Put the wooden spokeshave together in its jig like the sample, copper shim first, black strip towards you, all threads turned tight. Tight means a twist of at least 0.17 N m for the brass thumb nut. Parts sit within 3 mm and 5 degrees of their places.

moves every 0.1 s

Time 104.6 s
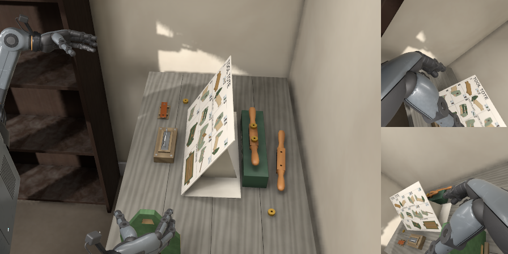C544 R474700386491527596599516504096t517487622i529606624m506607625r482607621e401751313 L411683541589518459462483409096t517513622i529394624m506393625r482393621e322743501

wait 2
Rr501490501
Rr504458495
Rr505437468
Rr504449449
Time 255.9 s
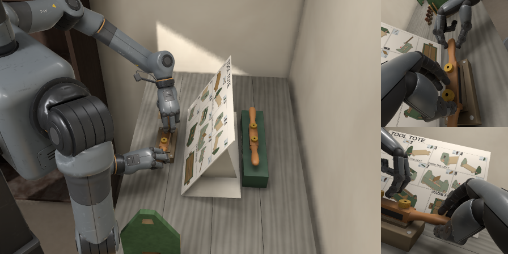C544 R476750476553572545583444492021t517528624i525563625m506566625r487541565e448702375 L480745513499600500460499592032t517478623i526429625m506430624r487460564e406647531

L500499499500442500500
L500499499500442500500r500500502
L501499499500441499500
L502500499501441499500
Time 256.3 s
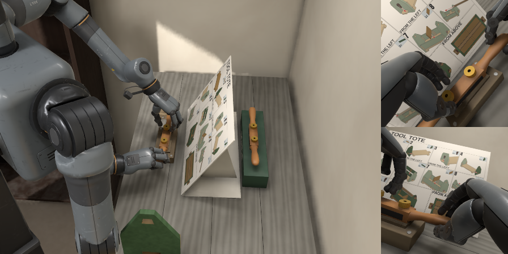C544 R476750476553572545582444492021t517528624i525563625m506566625r487541565e448702375 L480745512499600499404500530031t516477623i526429625m506430624r487460567e395639538

L501500500501442500500
L501500501501442500500e521490493
L499501502502442501500
L497503501502442501500
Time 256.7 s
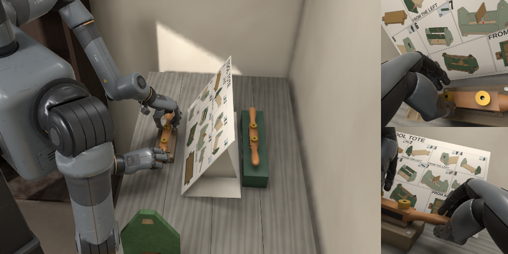C544 R476750476553572545583444491021t517528624i525563625m506566625r487541565e448702375 L481744513500600499415500447031t516477623i526429625m506430624r487460567e403633536

L498502501502442501500e523523485
L499502500502442501500
L500501500502442501500e524527479
L500501500501442501500
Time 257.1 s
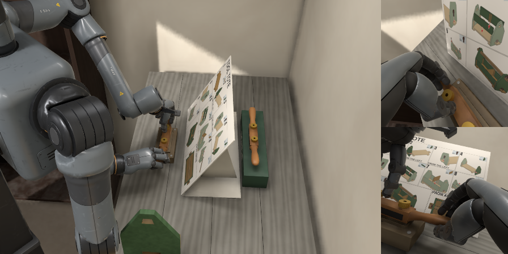C544 R476750476553572545583444492021t517528624i525563625m506566625r487541565e448702375 L481745513501600500485500401031t516477623i526429625m506430624r487460567e412644529

L500500500501442501500e521527475
L499500500501442501500
L499500500501442501500
L499501499501457501500e512516479
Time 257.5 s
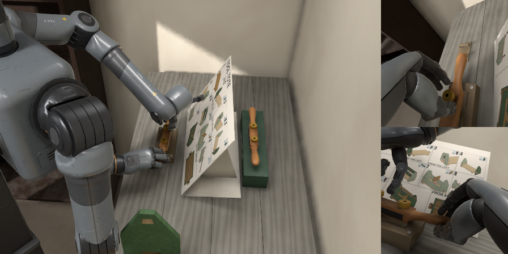C544 R476750476553572545583444492021t517528624i525563625m506566625r487541565e448702375 L480745513500600500564500423031t516477623i526429625m506430624r487460567e419656519

L499501499501480501500
hold
L499500500500500500500
L500500500
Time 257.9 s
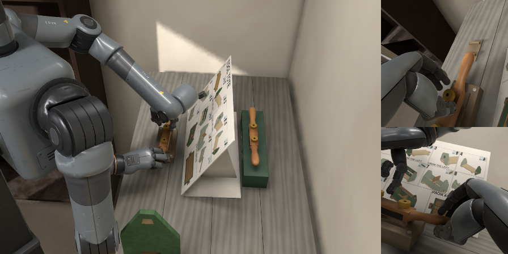C544 R476750476553572545583444492021t517528624i525563625m506566625r487541565e448702375 L480745513500600500570501429031t516477623i526429625m506430624r487460567e421657516

L501501500500502500500t500494500i500505500m500504500
L501502500500503500500t500490500
L501502500500505500500t500496500i500505500m500504500
L500502500500506500500t500497500i500505500m500504500
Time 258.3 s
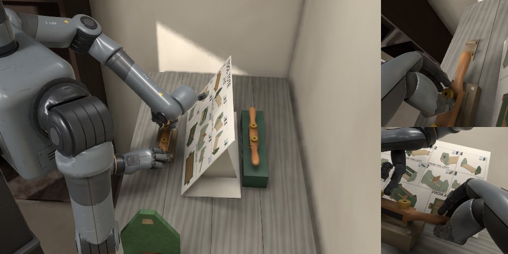C544 R476750476553572545583444492021t517528624i525563625m506566625r487541565e448702375 L481746513500600500566501425020t516471623i525435625m506434624r487460567e421657516

L499501500500507500500t500503500i500505500m500504500
L499501500500509500500m500504500
L500501500500514500500t501491498i500503499m500502499r500500499
L500500500499522500500t503475492i499510496m500509496r500500497
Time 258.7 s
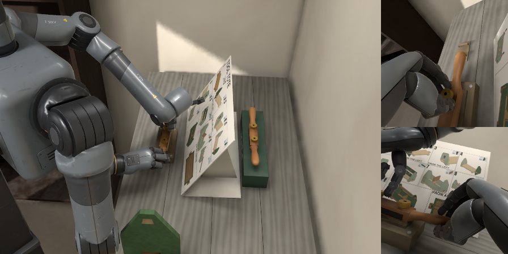C544 R476750476553572545583444492021t517528624i525563625m506566625r487541565e448702375 L480746513500600500552501415015t517470623i525438624m506438624r487460566e420656518

L500500500499533500500t504468488i499514494m500512494e491485516
L500500500499545500500t503473489r500500497
L500499500499552500500t503472488i499516494m500513494r500500497e485474523
L500499500499554500500r500500497
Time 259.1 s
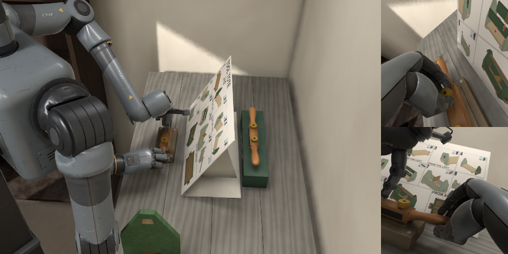C544 R476750476553572545583444492021t517528624i525563625m506566625r487541565e448702375 L481746513499600500487500401012t517468623i525439624m506439623r487460562e415648526

L500500500499554499500t503475490i499515495m500511495r500500497e480474521
L500500500499554499500t502477492i499513496m500510496r500500497
L500500499499554500500t502480493i499512496m500508497e480475516
L500500499499554500500t502483494i499509497m500507497r500499498
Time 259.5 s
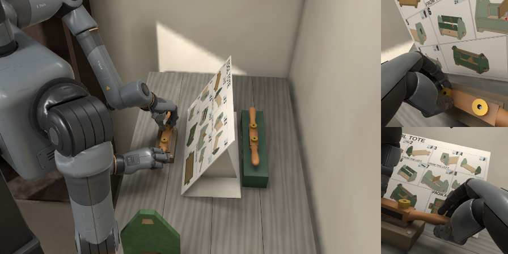C544 R476750476553572545582444492021t517528624i525563625m506566625r487541565e448702375 L481746513499600501420500440012t516468623i525439624m506439624r487460559e406638533

L500500499498554499500t502485495i499508497m500505498r500499498e478487512
L500500499498554499500t502487496i499507497
L500500499499555500500t502488497r500499499
L499500499499555500500t502486496i499508498m500506498
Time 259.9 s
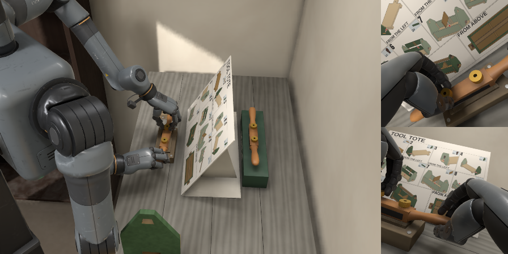C544 R476750476553572545583444492020t517528624i525563625m506566625r487541565e448702375 L480746513500600501401500516013t516469623i525439624m506439623r487458557e398635538

L499500499499554500500t502482494i499509497m500507497r500498499
L499501500499555500500t502481494
L500501500499554500500
L500500499499554501500t502482494
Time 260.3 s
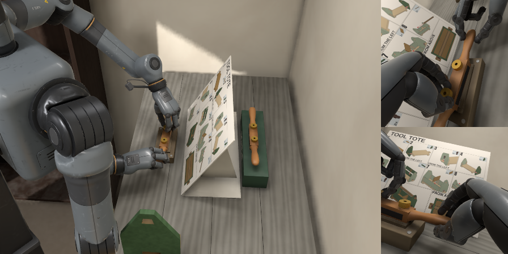C544 R476750476553572545583444492021t517528624i525563625m506566625r487541565e448702375 L480746513500600501443499582013t516468623i525439624m506439623r486457556e398645536

L500500499499554501500
L500501499499555501500
L500501499499554501500
L500500499500554501500
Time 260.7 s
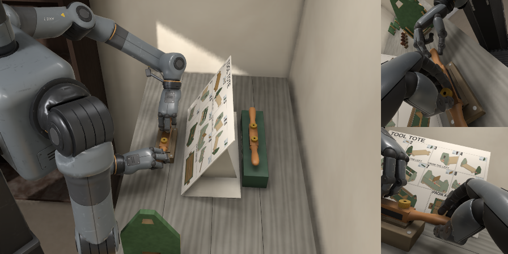C544 R476750476553572545583444491021t517528624i525563625m506566625r487541565e448702375 L479747513500600500520500598013t516468623i525439624m506439623r486457556e415651524

L500500499500540501500
L501500498500519501500
hold
hold
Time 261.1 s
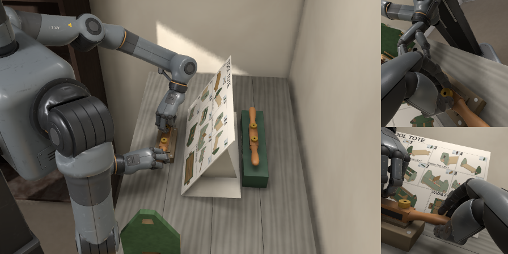C544 R476750476553572545583444492021t517528624i525563625m506566625r487541565e448702375 L479746513499600500546500589013t516468623i525439624m506439623r486457556e423655515

Lt502484495i499508498m500506498
Lt501492498i500504499m500503499
L500499498500499500500t500501500i500500499m500500499
L500498499500497500500i500499500m500499500
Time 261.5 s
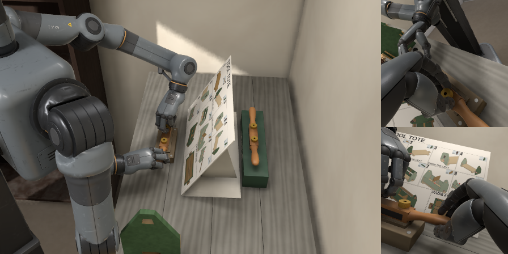C544 R476750476553572545583444492021t517528624i525563625m506566625r487541565e448702375 L479746513499600500545500590016t516471623i525439624m506439623r486457556e423655515

L500498499500494499500t500501500i500498500m500498500
L500497500500489499500t500501499i500497500m500497500
L500497500500483500500t500502499i500497500m500496500
L500498500500472500500t500505500i501494501m500494501r500502504
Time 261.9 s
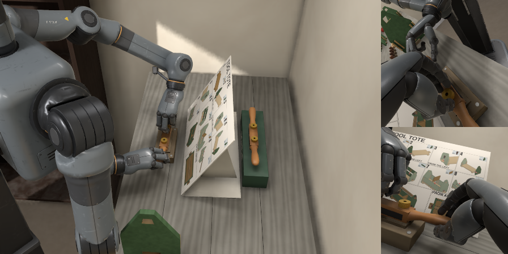C544 R476750476553572545583444492021t517528624i525563625m506566625r487541565e448702375 L480745513500600500526500597021t516473623i525435624m506435623r486457556e420652520

L500499499500461500500i501494501m500495501r500503506e471486529
L500499500500451500500m500496501r500503506
L499500500500445500500r500501506
L499500499500442500500
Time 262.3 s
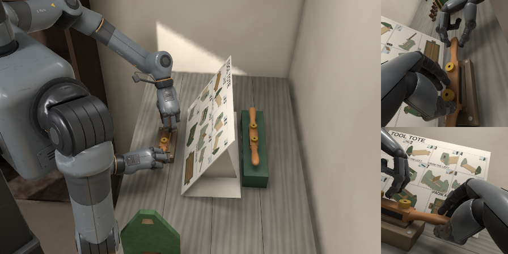C544 R476750476553572545583444492021t517528624i525563625m506566625r487541565e448702375 L480745513499600500454499589030t516477623i526430625m506430624r487460564e405646532

L500499499500441499500t501500500m500499500r500500503
L501499500500441499500
L501499499500441500500r500500501
L502500499500441500500
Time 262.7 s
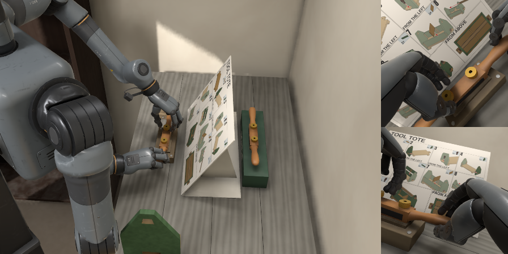C544 R476750476553572545582444492021t517528624i525563625m506566625r487541565e448702375 L480745512499600499403499523031t517477623i526430625m506429624r487460566e395638538

L502500500501440499500e524478494
L500501502502440500500e521497492
L497502502502441502500
L497501502502441502500
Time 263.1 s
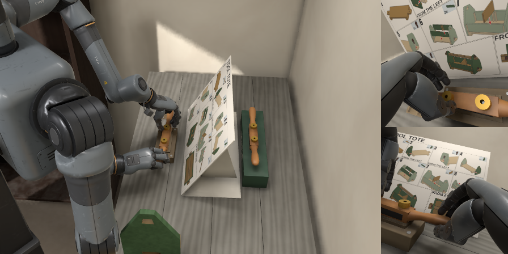C544 R476750476553572545582444492021t517528624i525563625m506566625r487541565e448702375 L481745513500600499420499440031t517477623i526430625m506429624r487460566e404634535

L498501501502441501500e523524484
L499501500502441501500e526525480
L500501500502441501500
L500501500502441501500e522529475
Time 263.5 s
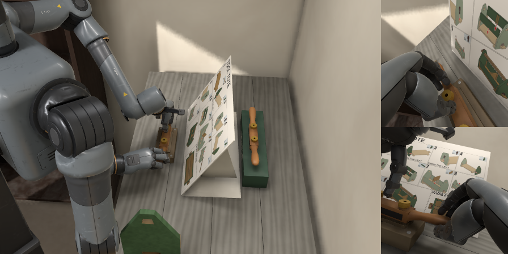C544 R476750476553572545583444492021t517528624i525563625m506566625r487541565e448702375 L481745513501600499495499400031t517477623i526430625m506429624r487460566e413645528

L499500500501445501500
L499500499501466501500
L499501499501487501500
hold
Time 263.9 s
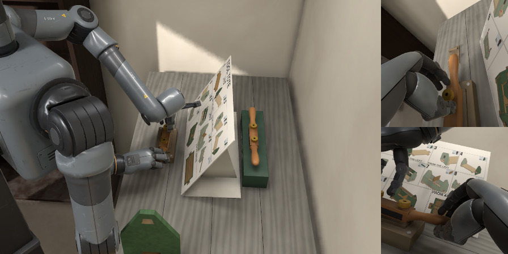C544 R476750476553572545583444492021t517528624i525563625m506566625r487541565e448702375 L481745513500600500536500407031t517477623i526430625m506429624r487460566e418653521

L500500500500500500500
L500500500t500498500i500504500m500502500
L500501500500502500500t500492500i499506500m500505500
L500503500500504500500t500496500i499506499
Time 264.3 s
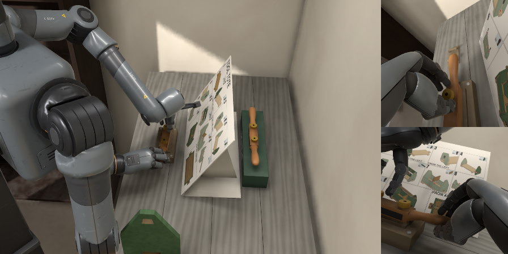C544 R476750476553572545583444492021t517528624i525563625m506566625r487541565e448702375 L481745513500600500535500406023t517473623i525434625m506433624r487460566e418653521

L500503500500506500500t500496500i499506499m500505500
L499502500500507500500t500497500i500504500m500505500
L500500500500508500500
L500500500500510500500t500496499i500501499m500502499e499493504
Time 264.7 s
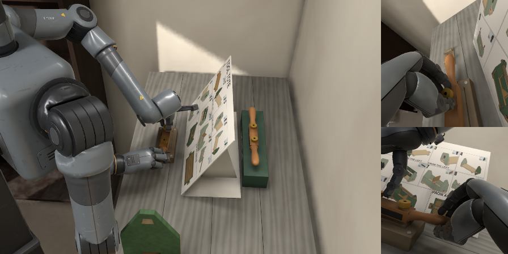C544 R476750476553572545583444492021t517528624i525563625m506566625r487541565e448702375 L481746513500600500524500403017t517471624i525438625m506437625r487460566e417652522

L500501500500517500500t501487496i500506497m500505497r500500498
L500500500499526500500t502480493i499509496m500508496r500500497
L500500500499538500500i499509497e488481516
L500500500499548500500t502476491i499512496m500510496r500500497
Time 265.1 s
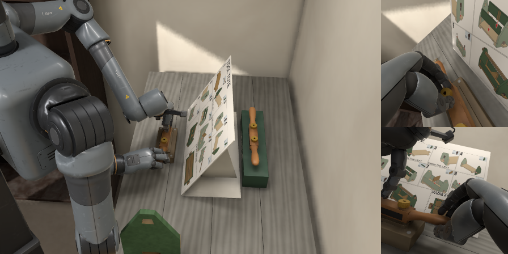C544 R476750476553572545583444492021t517528624i525563625m506566625r487541565e448702375 L481746513499600500479500402013t518468623i525439624m506438623r487460564e414646527

L500500500499553500500t502473489i499514495m500512495r500500497e482473519
L500500500499554499500t503470487i499516494m500513494r500500497
L500500499499555499500t503472488i499515495r500500497e478478516
L500500499499555500500t503474489i499513495m500511495e473488515
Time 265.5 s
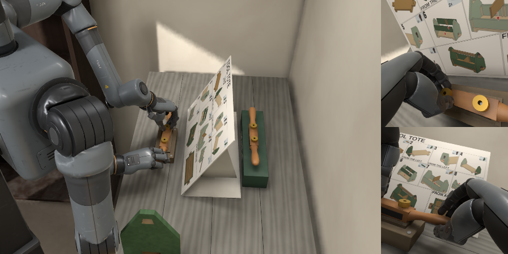C544 R476750476553572545582444492021t517528624i525563625m506566625r487541565e448702375 L481746513500600501415500447012t517467623i525439624m506439623r487460560e406636534

L500500499499554500500t502476491i499512496m500510496r500499497
L500500499498555499500t502479492i499511496m500509496
L500500499498555500500t502481493i499510497m500508497
L499500499499555500500t502483494i499509497m500507497r500499499
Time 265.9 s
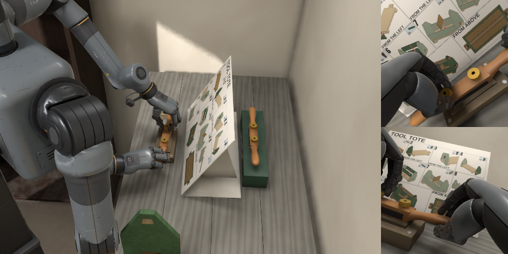C544 R476750476553572545582444492021t517528624i525563625m506566625r487541565e448702375 L480746513500600501403499525012t517468623i525439624m506438624r487459557e396637538

L499501499499554500500t502484494i499508497
L499501499499554500500t502485495m500506497r500499499
L500501499499554500500
L500500499499554501500t502481493i499509497m500507497r500499500
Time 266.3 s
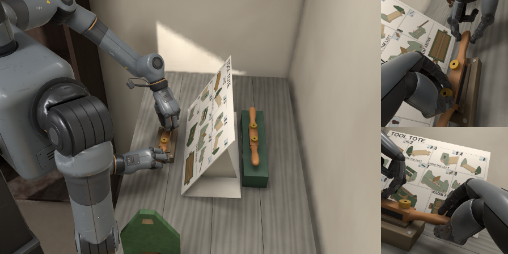C544 R476750476553572545583444492021t517528624i525563625m506566625r487541565e448702375 L480747513501600501451500587013t517469623i525439624m506439623r486458556e400644535

L500500499499554501500t502478492i499510497m500508497
L500501499499555501500t502476491i499511496m500509496
L500501499500555501500t502474490i499514495m500511496
L500500499500551501500
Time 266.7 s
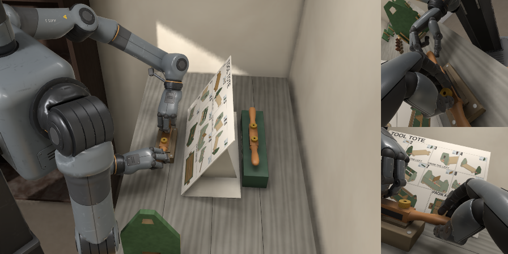C544 R476750476553572545583444491021t517528624i525563625m506566625r487541565e448702375 L480747513500600500528500596012t517468623i525440624m506439623r486457557e418651522

L501500498500532501500t503475491i499513496
L501500498t503476491i499512496m500510496
L500500498500502500500t503478492i499511496m500508496
Lt502480493i499510496m500507497
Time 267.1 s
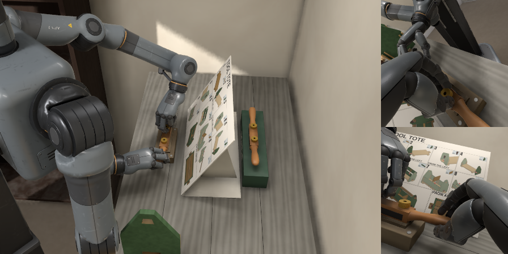C544 R476750476553572545582444492021t517528624i525563625m506566625r487541565e448702375 L479747513500600499546501589012t517469623i525440624m506439623r486457557e424655514

Lt501482494i499509497m500506498
Lt501487496i500506498m500504498
L500500498501499500500t500495499i500502500m500502500
Lt500501500i500499500m500499500
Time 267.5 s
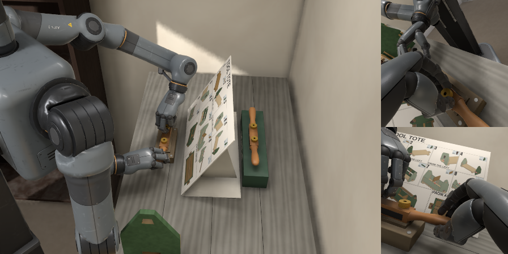C544 R476750476553572545583444492021t517528624i525563625m506566625r487541565e448702375 L479746513500600500546500589014t517470623i525439624m506439624r486457557e424654515

L500499499500497500500i500499500
L501498499500495500500t500501500i500498500m500498500
L501497499500489500500t500501500i500497500m500497500
L500497499500482500500t500504500i501494500m500494500r500501501
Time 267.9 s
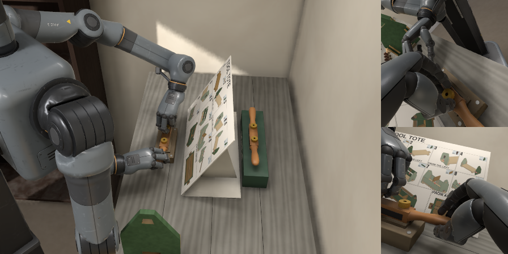C544 R476750476553572545583444492021t517528624i525563625m506566625r487541565e448702375 L480746513499600500535500594020t517473623i525437624m506436624r486457557e422653517

L499498500500472500500t500505499i501493500m500494500r500501505
L500499500500462499500t500505500m500495501r500503507
L500499500500454499500t500502500r500502507
L500499500500449500500r500501505
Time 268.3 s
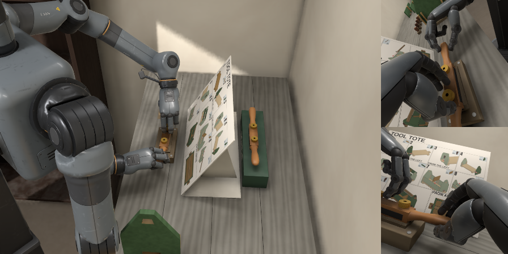C544 R476750476553572545583444492021t517528624i525563625m506566625r487541565e448702375 L480745513499600501477499597031t517478623i526430624m506430625r487460564e410648529

L500499499500447500500i500499500m500499500e460485525
L500500499500447499500
L500500500500446499500r500500501
L500500500500446500500
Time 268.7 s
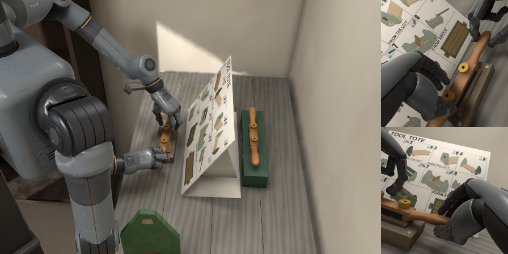C544 R476750476553572545583444492021t517528624i525563625m506566625r487541565e448702375 L480745513499600500415499552031t517477623i526430624m506430625r487460566e396642537

L501500499500446500500
L501500499501447499500
L501500500501447500500e521484494
L500501501501447500500e514503494
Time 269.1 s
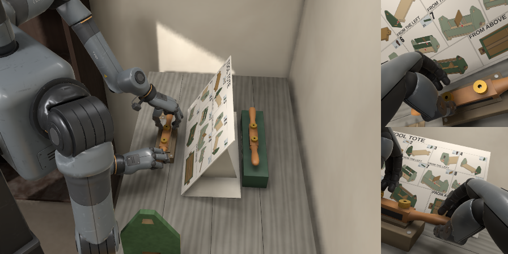C544 R476750476553572545583444491021t517528624i525563625m506566625r487541565e448702375 L481745512500600499403500477031t517477623i526430624m506430625r487460567e400633537

L498502502502447501500
L497502502502447501500e519517489
L499501501502447501500
L500501500502447501500e524524482
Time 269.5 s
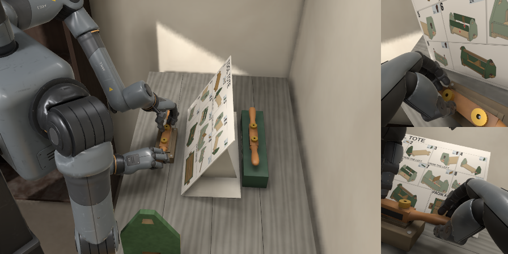C544 R476750476553572545582444492021t517528624i525563625m506566625r487541565e448702375 L481745513501600499448500415031t517477623i526430624m506430625r487460567e407640533

L500501500501447501500
L500501499501447501500e521526478
L499501500501447501500
L499500499501450501500e518523476
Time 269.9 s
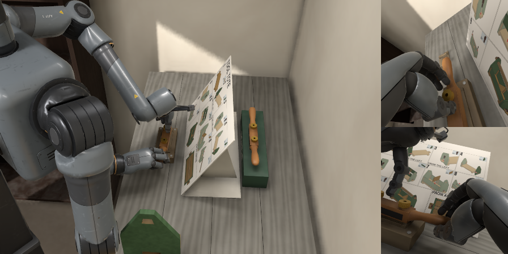C544 R476750476553572545583444492021t517528624i525563625m506566625r487541565e448702375 L481745513501600500523499403031t517477623i526430624m506430625r487460567e415650525

L499501499501468501500
hold
hold
L500499500500500500500
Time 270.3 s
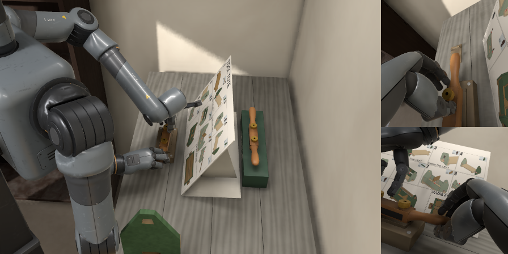C544 R476750476553572545583444492021t517528624i525563625m506566625r487541565e448702375 L480745513500600500541500409031t517477623i526430624m506430625r487460567e418654520

L500500500t500498500i500501500m500503500
L501501501500502500500t500492500i499507500m500505500
L500503501500504500500t500491500i499509500m500505500
L500502501500506500500t500496500i500504500m500505500
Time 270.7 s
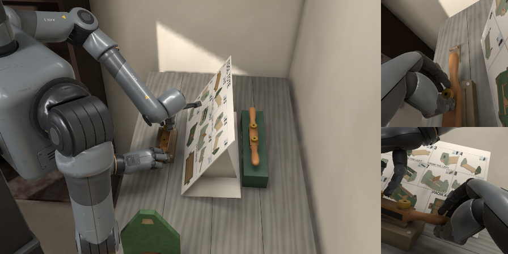C544 R476750476553572545583444492021t517528624i525563625m506566625r487541565e448702375 L481746513500600500538500407018t517471623i525437624m506435625r487460567e418654521

L499502500500507500500t500500501i500504500m500505500
L500501500500508500500t501493498i500502499m500504498r500500499
L500501500500510500500t502482494i499508497m500507496r500500497
L500500500500517500500t502480493i499508497m500507496
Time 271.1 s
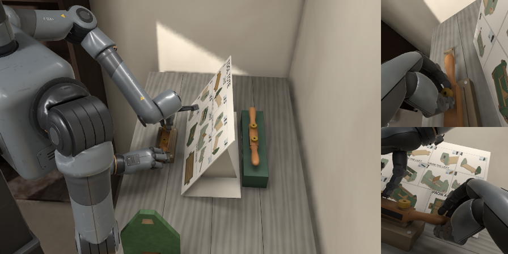C544 R476750476553572545583444492021t517528624i525563625m506566625r487541565e448702375 L481747513500600500524500403013t518468623i525438624m506438623r487460565e417653522

L500500500500526500500t502480492i499509497m500508496r500500497e493486512
L500500500499538500500t501480492i499510497m500509496r500500497
L500499500499549500500t502476491i499512496m500511495r500500497e483475521
L500499500499554500500t502473488i499514495m500513494r500500497
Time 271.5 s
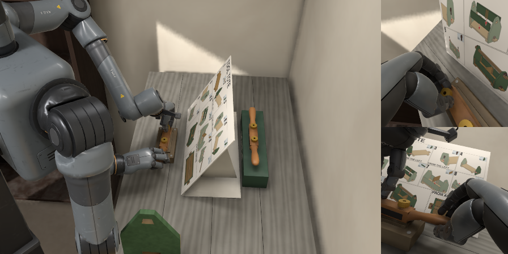C544 R476750476553572545583444492021t517528624i525563625m506566625r487541565e448702375 L481746513500600501464500407012t517467622i525439624m506438623r487460561e412646528

L500500500499555500500t503471487m500514494r500500497e479473519
L500500500499555499500t503473488i499513495m500513494
L500499500499555499500t503475490i499512496m500512495r500499498e478480514
L500500500498555500500t503477490i499511496m500511495
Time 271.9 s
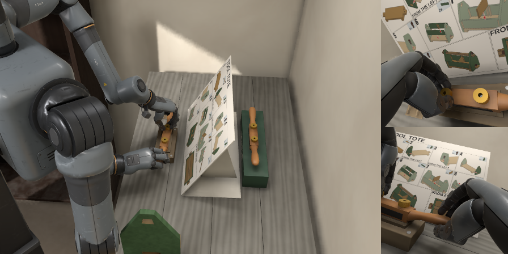C544 R476750476553572545582444492020t517528624i525563625m506566625r487541565e448702375 L481746513500600501407500462012t517467622i525439624m506438623r487459558e403636535

L500500499498556500500t502478491i499510496r500499499
L500500499499556500500t502480493i499509497m500510496r500499499
L500500499499556500500t502481493m500509496r500499499
L499500499499556500500i499508497r500499499
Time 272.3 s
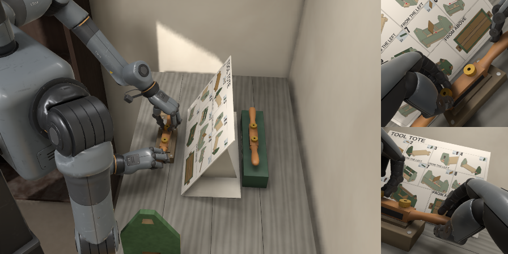C544 R476750476553572545582444492020t517528624i525563625m506566625r487541565e448702375 L480747513499600501409499542012t516468622i525440624m506438623r487458557e396638538

L499500499499555500500t503481493
L500501499499555500500
L501500500499555500500
L501500499499555500500t503478492i499509497m500509496
